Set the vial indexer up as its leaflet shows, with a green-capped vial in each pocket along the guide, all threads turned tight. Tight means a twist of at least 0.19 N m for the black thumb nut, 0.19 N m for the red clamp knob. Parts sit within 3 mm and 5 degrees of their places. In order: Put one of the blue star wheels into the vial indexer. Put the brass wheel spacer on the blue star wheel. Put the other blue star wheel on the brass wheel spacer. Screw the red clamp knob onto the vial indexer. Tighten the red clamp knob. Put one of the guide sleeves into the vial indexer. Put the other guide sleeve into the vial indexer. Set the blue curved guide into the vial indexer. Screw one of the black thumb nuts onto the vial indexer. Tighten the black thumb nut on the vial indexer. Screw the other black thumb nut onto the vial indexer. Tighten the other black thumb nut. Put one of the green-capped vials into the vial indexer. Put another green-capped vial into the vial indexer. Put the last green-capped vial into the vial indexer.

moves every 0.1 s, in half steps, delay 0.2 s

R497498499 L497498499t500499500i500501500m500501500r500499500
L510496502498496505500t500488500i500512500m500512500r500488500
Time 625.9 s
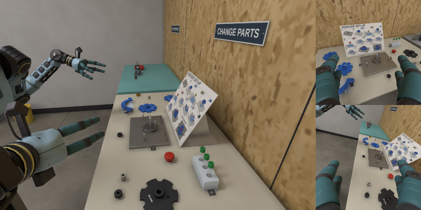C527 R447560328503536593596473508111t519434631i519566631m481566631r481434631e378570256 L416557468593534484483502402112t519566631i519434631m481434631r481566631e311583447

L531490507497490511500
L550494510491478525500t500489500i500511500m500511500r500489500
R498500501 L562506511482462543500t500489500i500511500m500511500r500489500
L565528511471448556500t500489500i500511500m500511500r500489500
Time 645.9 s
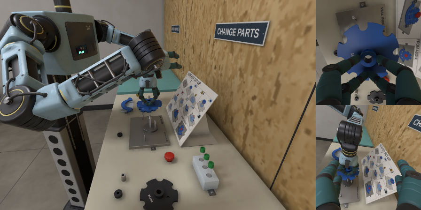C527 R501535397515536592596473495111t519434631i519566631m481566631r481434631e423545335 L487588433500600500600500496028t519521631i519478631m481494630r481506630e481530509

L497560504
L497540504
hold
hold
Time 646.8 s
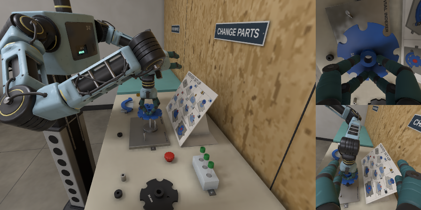C527 R501535397515536592596473495111t519434631i519566631m481566631r481434631e423545335 L487601433500600499600500495028t519521631i519478631m481494630r481506630e479535509

L497498504
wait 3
L499502503
L499506503501500502500
L499508503
L499510503
L499512503
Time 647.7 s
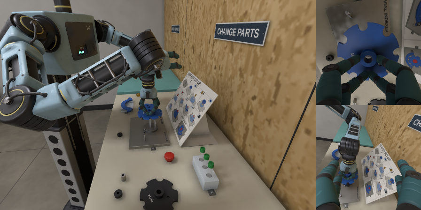C527 R501535397515536592596473495111t519434631i519566631m481566631r481434631e423545335 L487601433500600499600500495028t519521631i519478631m481494630r481506630e479536509

L498516501
L498526501
L498536501
L499546503
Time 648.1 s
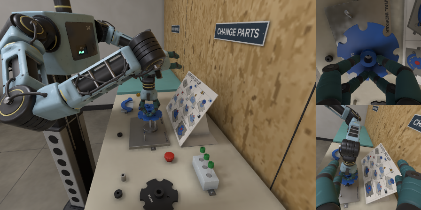C527 R501535397515536592596473495111t519434631i519566631m481566631r481434631e423545335 L487603433499600500600501495028t519521631i519478631m481494630r481506630e478536509

L497550504
L497552504
L498552501
L498552501
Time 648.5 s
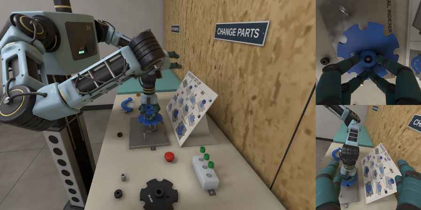C527 R501535397515536592596473495111t519434631i519566631m481566631r481434631e423545335 L487611433499600500600501495028t519521631i519478631m481494630r481506630e477539507

L498550501
L497540504
L497528504
hold
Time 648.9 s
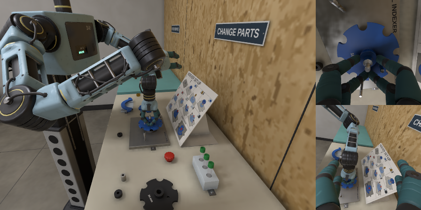C527 R501535397515536592596473495111t519434631i519566631m481566631r481434631e423545335 L487619433499600500600501495028t519521631i519478631m481494630r481506630e475543506

hold
L498500501
hold
hold
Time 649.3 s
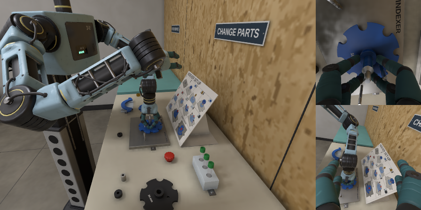C527 R501535397515536592596473495111t519434631i519566631m481566631r481434631e423545335 L487622433499600500600501495028t519521631i519478631m481494630r481506630e475543505

L498500501t500493498i500512497m500509496r500491496
Lt500498499i500504499m500503499r500497499
Lt500501500i500499500m500499500r500501500
Lt500503500i500497500m500497500r500503500
Lt500505500i500495500m500495500r500505500
Lt500510500i500490499m500481500r500519500
Lt500507500i500493500m500482501r500518501
Lt500501501i500499500m500485501r500515501
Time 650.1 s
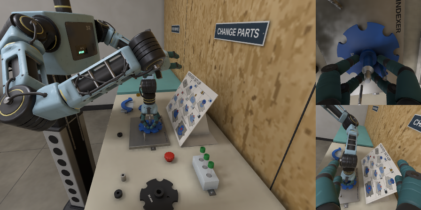C527 R501535397515536592596473495111t519434631i519566631m481566631r481434631e423545335 L487622433499600500600501495033t519524631i519475631m481492630r481508630e475543505

Lt500497500i500503500m500492500r500508500
hold
hold
L499476503
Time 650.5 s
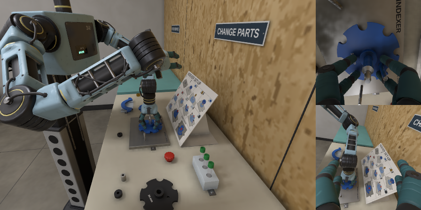C527 R501535397515536592596473495111t519434631i519566631m481566631r481434631e423545335 L487622433499600500600501495042t519528631i519471631m481474631r481526631e475543505

L499450503
L499422503
L497408504
L494404514
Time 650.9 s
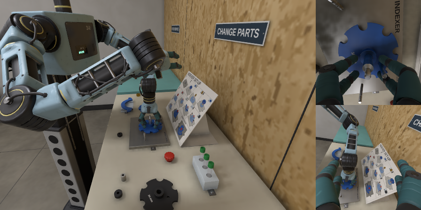C527 R501535397515536592596473495111t519434631i519566631m481566631r481434631e423545335 L487619433499600500600501495040t519528631i519472631m481473631r481527631e475542506

L491410530t500501500i500499500m500499500r500501500
L482436570
L472468610
L464496643
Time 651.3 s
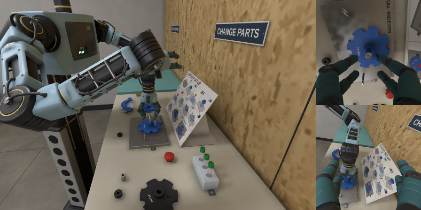C527 R501535397515536592596473495111t519434631i519566631m481566631r481434631e423545335 L487605435500600499600500495040t519528631i519472631m481473631r481527631e478537510

L459514659501502502500
L456522665503504501500e437470643
L454526666
L456526665503504501500
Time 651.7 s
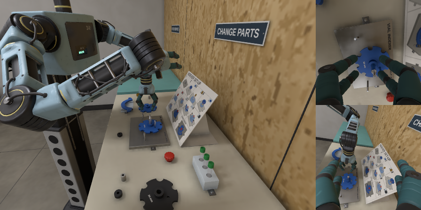C527 R501535397515536592596473495111t519434631i519566631m481566631r481434631e423545335 L482603456500600499600500495041t519528631i519471631m481472631r481528631e471533534

L456526665
L456526665501504502500
L456524665
L455522664500504500500
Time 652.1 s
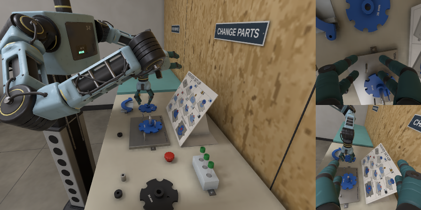C527 R501535397515536592596473495111t519434631i519566631m481566631r481434631e423545335 L477606477500600499600500493041t519528631i519471631m481472631r481528631e461528549

L455522664502504499500
L455520664502504499500
L456520663502504499500
L456518663502504499500
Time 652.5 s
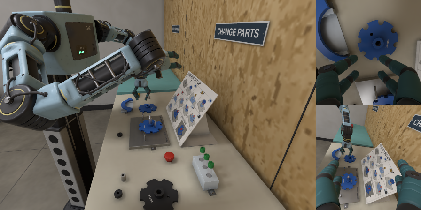C527 R501535397515536592596473495111t519434631i519566631m481566631r481434631e423545335 L470610506500600499600500491041t519528631i519471631m481472631r481528631e437516566

L457516664e405432516
L457516664502504499500e416440508
L456518663e427450502
L456522658
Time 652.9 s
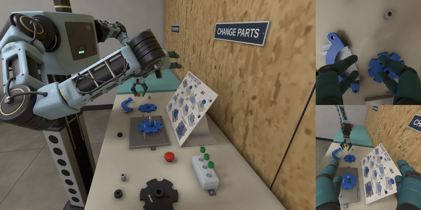C527 R501535397515536592596473495111t519434631i519566631m481566631r481434631e423545335 L464613528500600499599500489041t519528631i519471631m481472631r481528631e425507570

L460526647502502499500
L469532618
L478538584
L488530547
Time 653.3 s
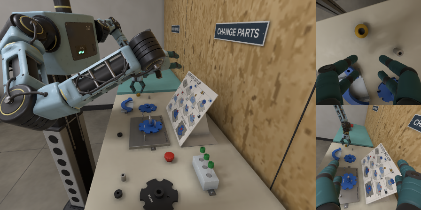C527 R501535397515536592596473495111t519434631i519566631m481566631r481434631e424546335 L457617554500600499599500487041t519528631i519471631m481472631r481528631e415500570

L493518522
hold
hold
hold
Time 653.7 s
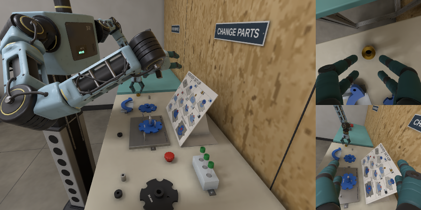C527 R502535398515536592596473495111t519434631i519566631m481566631r481434631e424546335 L456622562500600500599500487041t519528631i519471631m481472631r481528631e417501570

hold
hold
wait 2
L498498496
hold
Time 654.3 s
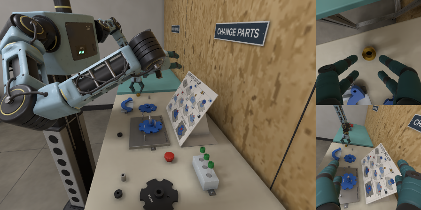C527 R502535398515536592596473495111t519434631i519566631m481566631r481434631e424546335 L455622563500600500599500487041t519528631i519471631m481472631r481528631e417501570

hold
hold
L500520496
L502540495499500503500
L500550496
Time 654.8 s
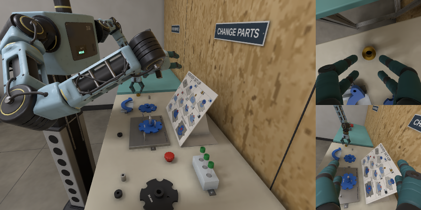C527 R501535397515536592596473495111t519434631i519566631m481566631r481434631e424545335 L455622562501600500599499487041t519528631i519471631m481472631r481528631e417501570

L501546497
L497530499
hold
hold
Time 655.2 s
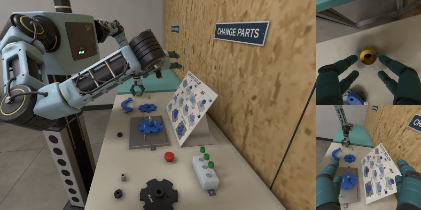C527 R502535398515536592596473495111t519434631i519566631m481566631r481434631e424545335 L456629562499600500599501487041t519528631i519471631m481472631r481528631e422505570

Lt500495500i500505500m500505500r500495500
hold
Li500505500
Lt500495500i500505500m500505500r500495500
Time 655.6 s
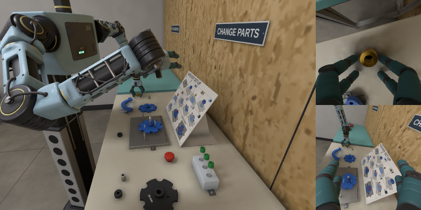C527 R501535397515536592596473495111t519434631i519566631m481566631r481434631e424546335 L456630562499600500599501487035t519525631i519474631m481475631r481525631e423507570

Lt500495500i500505500m500504500r500496500
R497498499 Lt500501500i500501500m500504500r500496500
Lt500501500m500504500r500496500
Li500500499m500504500r500496500
